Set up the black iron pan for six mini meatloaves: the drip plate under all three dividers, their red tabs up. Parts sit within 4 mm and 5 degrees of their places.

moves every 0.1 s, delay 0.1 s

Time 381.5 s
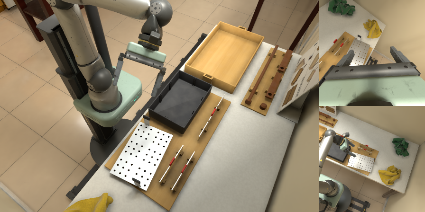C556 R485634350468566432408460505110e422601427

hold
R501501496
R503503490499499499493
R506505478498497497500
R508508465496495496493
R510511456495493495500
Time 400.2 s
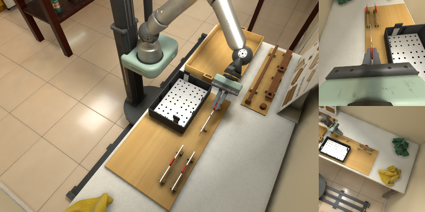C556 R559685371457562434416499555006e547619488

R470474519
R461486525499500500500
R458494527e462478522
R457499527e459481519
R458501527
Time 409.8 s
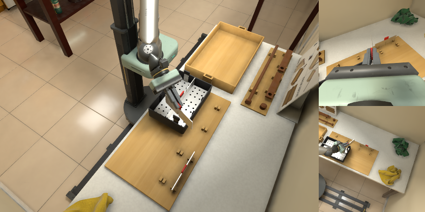C556 R523671361551548428418500442006e495601483

R503506534504482504500
R503505535504483504500
R503507533504484504500
R502513526504487505500
R501519516505491506500
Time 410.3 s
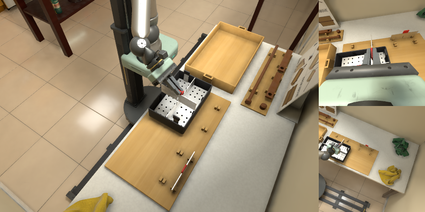C556 R525676381567558453443499418006e489600489

R500519507504496504500
R500515501502499503500
R500508500
R500503500
hold
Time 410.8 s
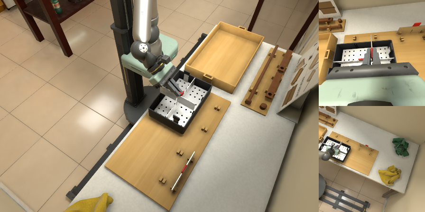C556 R525682383565563458446500416006e491600486

R500501499
hold
hold
hold
R499501499500501500500
R499503499
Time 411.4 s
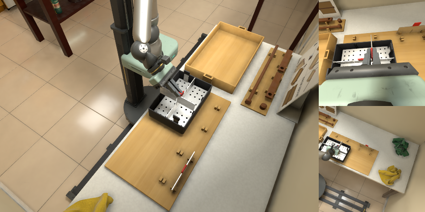C556 R525682383565563457446500416006e491600486

R500504500
R502506499
R503507498
R502508498
R500508500499500499500
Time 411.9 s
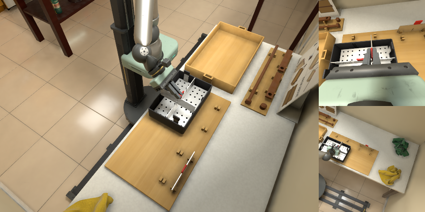C556 R525686382565563457445500416006e493600484

R499511501498500497500
R498513502497500495500
R498517501
R499519501499500499500
R500514500
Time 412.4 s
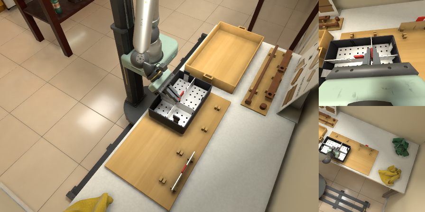C556 R525694383568558455445500416006e496602478

R500508500
hold
R500501500
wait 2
R500501500500500500517
hold
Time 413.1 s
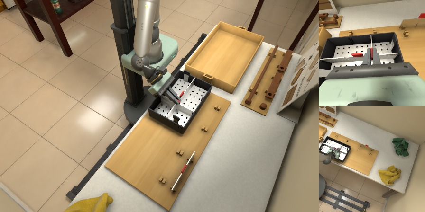C556 R525696383568558455445500416006e497602476

R500500500
hold
R500496500
R500490500
R500481498500501500500
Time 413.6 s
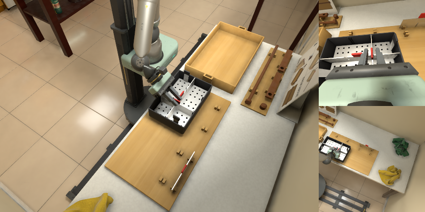C556 R525695383568558455445500416023e496602477

R501471493500503500500
R502473484499507499503
R503486472499513498500
R504496463498517498500
R505499462498519498500
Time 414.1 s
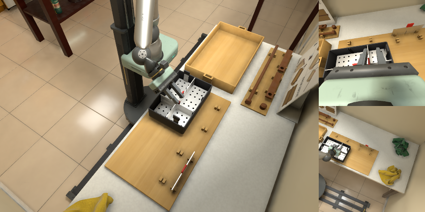C556 R525685376564556447436500423026e494601482

R504499463498519498503
R503500463498519499500
R502500464498519499500
R502500466498519499500
R502500467498519500503
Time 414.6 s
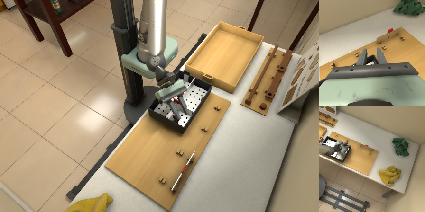C556 R527684355543552426414500450029e502603474

R502501468499519500500
R501501470500519500500
R500501472500519500500
R500501473500519500504
R501501474500519501500
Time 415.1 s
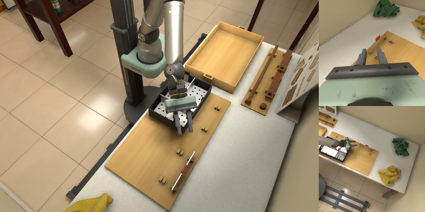C556 R528684337512552415401501487036e520611465

R500501476501518501500
R501501478501518500500
R499501479502519500500
R501501481502519500500
R499501482502519499500
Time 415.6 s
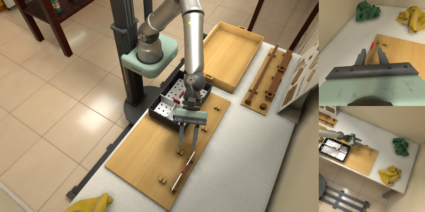C556 R528685325482554418402500522036e533622456

R500502483502518499500
R499504484502517499500
R499508484503516499500
R498512487502512500500
R497514492501506500500
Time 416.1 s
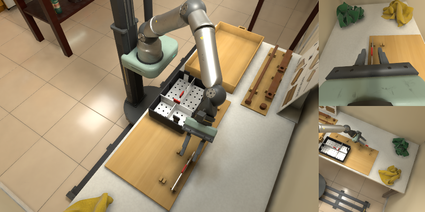C556 R528688316458559431414500552036e539635443

R498510496500502500500
hold
R500501500
hold
hold
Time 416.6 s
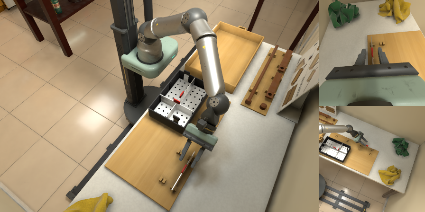C556 R527691314456559432416500555036e539637441

R499503498500500500495
R498507496500500500490
R496512493
R495515492499500499500
R495515492
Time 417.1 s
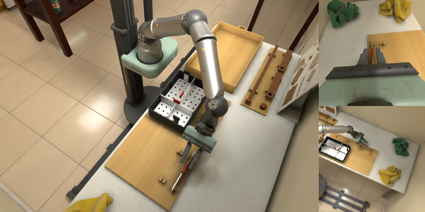C556 R526694313456559432416500555026e539639439

R496512494
R498507496
R499504498
hold
hold
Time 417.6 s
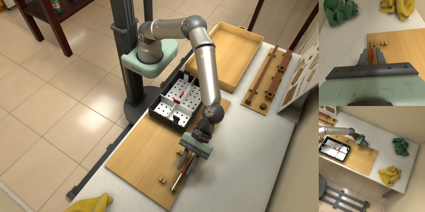C556 R525700310456558432416501555026e539642436

R500500500500500500475
hold
hold
hold
R500499500
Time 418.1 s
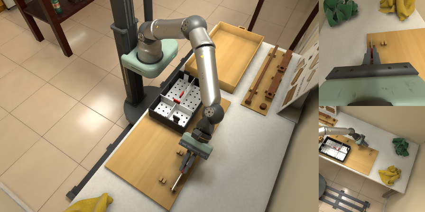C556 R525700310456558432416501555006e539642436

R500494500
R500486500
R500475500
R500465501
R500456505500498500500
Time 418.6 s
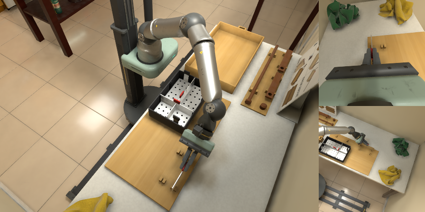C556 R525690310456559432416501555006e536638438

R501453510499496501500
R503462522497491502500
R505475535495486502500
R504485543495484502500
R504493543496483502500
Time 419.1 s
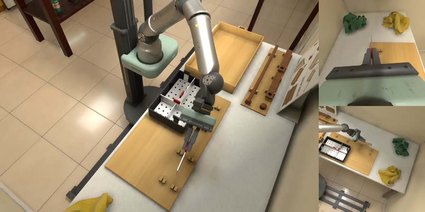C556 R526672324469553421407501537006e531620457

R505496542496483502500
R505496543496483501500
R506497542496482501500
R506498541497482501500
R507499541498483500500e500493541
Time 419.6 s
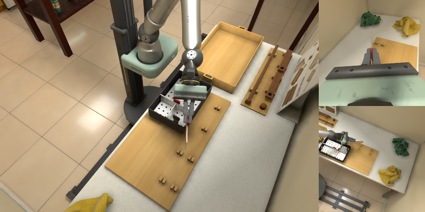C556 R529670347497546411400500503006e529609483

R505498540498483500500e491492536
R505497538498482500500
R505498536499482500500
R506499534500482500500
R506501533501482501500
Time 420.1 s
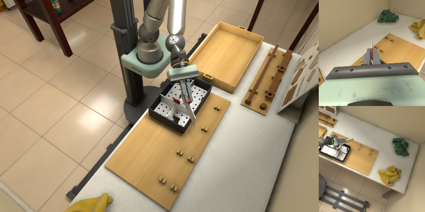C556 R532670367524544414404501473006e521605498

R505502532502482501500
R505502531502482502500
R504501529502482502500
R504502528503482503500
R504503527503482503500
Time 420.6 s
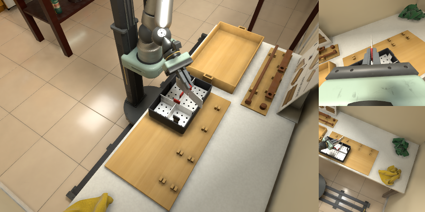C556 R535672386553549431420500440006e512603507

R504503526503482504500
R503503525503483504500
R503504523503484505500e506501498
R502511518504487505500e503500494
R502518511504491506500
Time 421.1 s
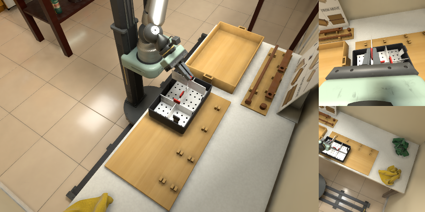C556 R537676400566558453442500419006e514603507

R501517505503495505500
R500513501
R500508499501500501500
R500503499
hold
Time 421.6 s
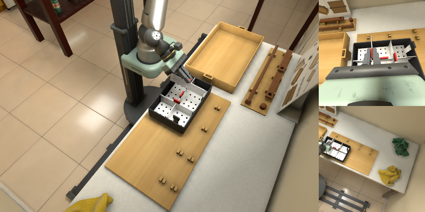C556 R537682401565563458446501416006e511602504

R500500500
hold
hold
R500502500499500500500
R500505500499500501500
R502507499
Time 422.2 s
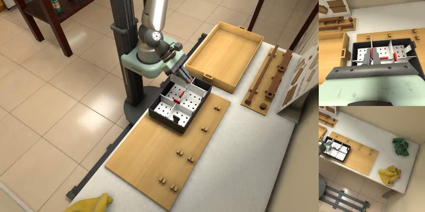C556 R537683401565563457446499416006e510602504

R503507498
R502508499
R500509500
R498510500498500497500
R497513501497500495500
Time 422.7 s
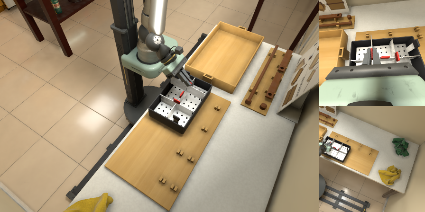C556 R537688401566562457446499416006e506601500

R498517502498500496500
R499519501
R499514500
R500508500
hold
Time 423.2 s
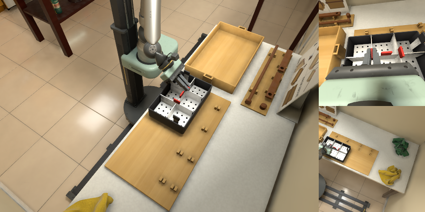C556 R537696401568558456446500416006e496600493

R500501500
hold
hold
R500500500500500500517
hold
hold
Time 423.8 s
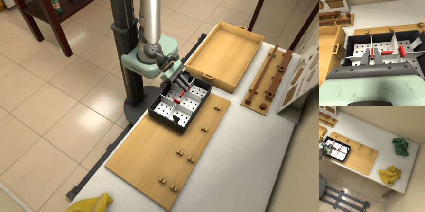C556 R537696401568558455446500416023e496600493

hold
R499498500
R498494501
R495486503500500500507
R492477506e533504525
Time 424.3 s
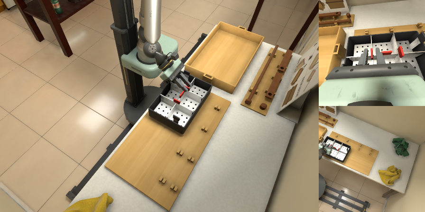C556 R536694401568558456446500416025e498600494

R488470508500500500519e536507529
R484466511e542510527
R483466511500500500516e542512521
R484469510e537513513
R487476508500500500505e527511506
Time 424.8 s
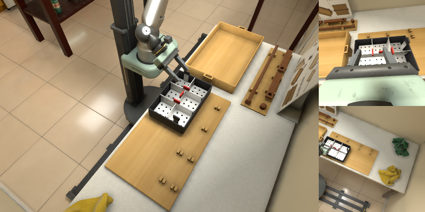C556 R528677407568558455445499416065e519604508

R492484506e515506503
R495492503e505502501
hold
hold
hold
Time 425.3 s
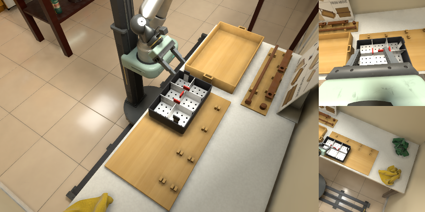C556 R525671409568558455445499416070e527608510

hold
hold
R500500499
hold
hold
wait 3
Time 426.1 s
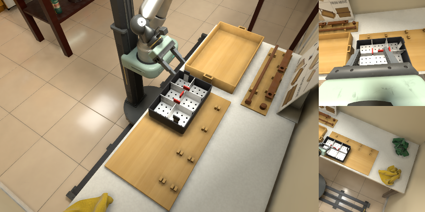C556 R525671408568558455445499416070e527607510

hold
hold
hold
hold
hold
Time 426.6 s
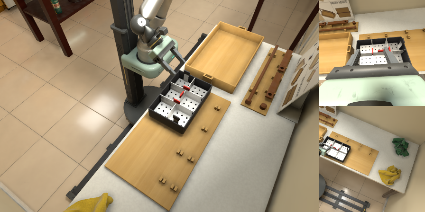C556 R525671408568558455445499416070e527607510

done
